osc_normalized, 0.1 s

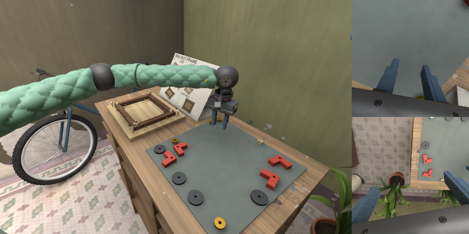R 678 -420 482, 0 0 -100, 0 100 0, 110. L 854 -86 92, -1 0 -100, 0 100 0, 38. Base. Camera 284 -330 519, 64 55 -54, 64 -77 -3

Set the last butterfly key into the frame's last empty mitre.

[0.000, 0.000, 0.000, 0.000, 0.000, 0.000, -1.00, 0.090, -0.164, -0.003, 0.001, -0.003, -0.077, 0.31, 0.000, 0.000, 0.000]
